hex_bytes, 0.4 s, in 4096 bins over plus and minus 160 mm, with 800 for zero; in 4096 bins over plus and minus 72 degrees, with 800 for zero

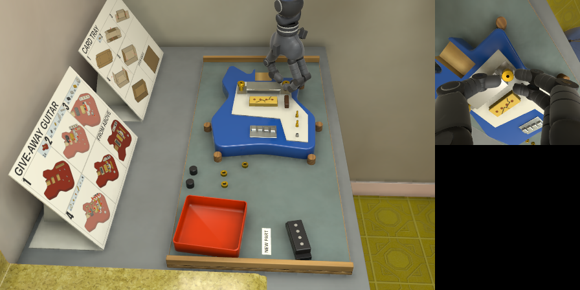R 168 829 1187, 0 100 -1, 64 -1 -77, 21, tips 0 -23 158, 15 21 160, -15 21 160. Base. Camera 911, -3 67 74, 100 5 0

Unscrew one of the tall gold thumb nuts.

8127BD7FF808803CBEDBD800800800800800800800800800800800800
